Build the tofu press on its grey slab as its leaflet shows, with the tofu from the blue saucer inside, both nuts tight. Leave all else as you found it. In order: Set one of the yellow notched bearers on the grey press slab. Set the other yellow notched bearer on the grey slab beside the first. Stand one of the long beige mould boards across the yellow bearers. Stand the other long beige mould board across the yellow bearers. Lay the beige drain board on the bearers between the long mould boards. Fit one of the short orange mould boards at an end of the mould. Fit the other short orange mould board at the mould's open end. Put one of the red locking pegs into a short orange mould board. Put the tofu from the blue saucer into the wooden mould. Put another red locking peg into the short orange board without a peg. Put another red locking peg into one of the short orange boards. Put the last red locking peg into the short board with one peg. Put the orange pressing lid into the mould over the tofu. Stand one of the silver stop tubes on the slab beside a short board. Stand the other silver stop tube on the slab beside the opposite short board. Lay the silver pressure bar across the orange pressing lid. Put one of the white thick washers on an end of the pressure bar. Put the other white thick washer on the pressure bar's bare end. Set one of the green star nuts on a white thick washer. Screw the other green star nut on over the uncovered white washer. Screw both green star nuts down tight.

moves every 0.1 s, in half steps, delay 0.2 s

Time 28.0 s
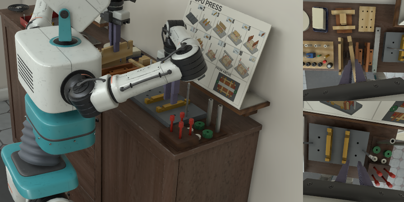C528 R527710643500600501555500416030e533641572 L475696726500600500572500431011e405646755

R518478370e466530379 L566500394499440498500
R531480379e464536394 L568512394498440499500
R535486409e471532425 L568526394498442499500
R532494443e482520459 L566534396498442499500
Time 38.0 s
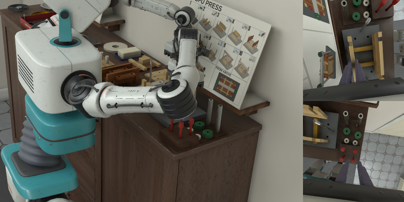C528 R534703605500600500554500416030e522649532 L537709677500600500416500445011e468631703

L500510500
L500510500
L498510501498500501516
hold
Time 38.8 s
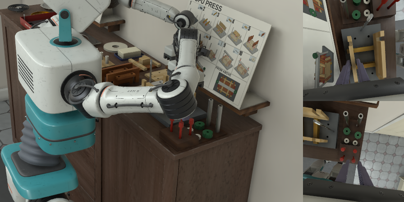C528 R534703605500600500554500416030e522649532 L537713677500600500416499445027e468632704

L500466500
L501438498
L499412498
L487392499
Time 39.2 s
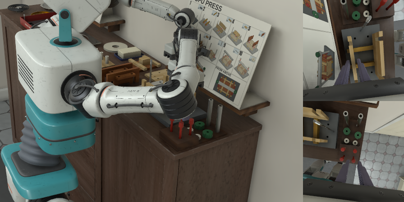C528 R534703605500600500554500416030e522649532 L537709677500600500416499445027e468631704

L471384502500500500540e467452486
L442394508500500500540
L415416515500500500540
L400460536500500500540
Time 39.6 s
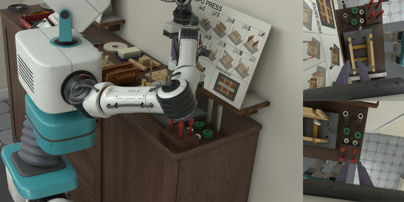C528 R534703605500600500554500416030e522649532 L534687677500600500416500445027e463624701

L400502559501500502540
L423540582501500502540
L452562596501500502540
L481576603499500502540
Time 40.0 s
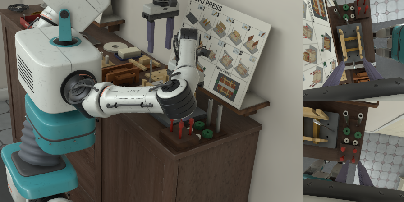C528 R534703605500600500554500416030e522649532 L514677684501600500416501446067e444613712

L502580603499500502540
L518578601501500502538e507552556
L530576600e519562553
L540576599e526572547
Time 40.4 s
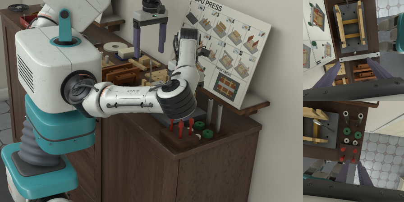C528 R534703605500600500554500416030e522649532 L508692706500600499416500446107e437618728

L546576597e533570535
L550574590501500498500e538566523
L550572582e540568516
L540562560e533556507
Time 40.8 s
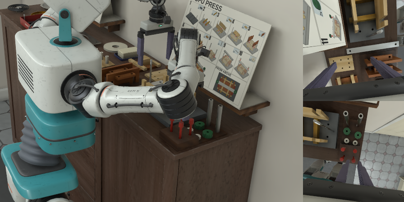C528 R534703605500600500554500416030e522649532 L516709728499600499416499446128e442633738

L527546536
L514522515
hold
hold
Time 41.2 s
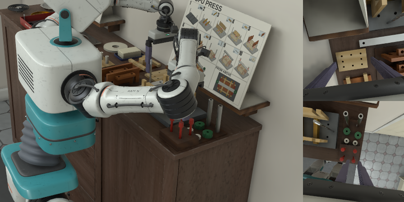C528 R534703605500600500554500416030e522649532 L524722741500600499416499446128e449645740

hold
L499516498506500492500
L497532497509500487500
L497528497506500490500
